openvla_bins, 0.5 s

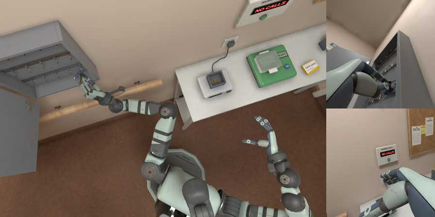R 334 81 809, -75 -38 54, 47 -88 2, 81, tips 13 -10 103, 18 89 104, 3 90 105, -11 90 102. L -336 -129 902, -53 -83 -17, 25 -35 90, 0, tips 14 -32 104, 14 -43 105, 5 -38 54, -8 -36 48. Camera 1281, -1 -19 -98

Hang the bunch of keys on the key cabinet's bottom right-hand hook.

128 128 128 128 128 128 255 128 128 128 128 128 128 128 128 128 128 128 128 124 123 137 152 143 143 0 128 128 128 128 128 128 128 128 128 128 128 128
